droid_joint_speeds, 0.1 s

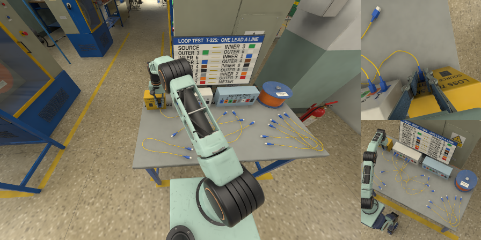R joints -23 62 -3 56 5 64 19, 633 247 71, -3 2 -100, -1 100 2, 21. Torso joints 422. Base. Camera -5 131 701, 61 -3 -79, -5 -100 0

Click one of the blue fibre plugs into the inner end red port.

[-0.02, -0.56, 0.05, 0.79, -0.06, -0.25, -0.23, 0.81, 0.002, 0.000, 0.000, 0.00]
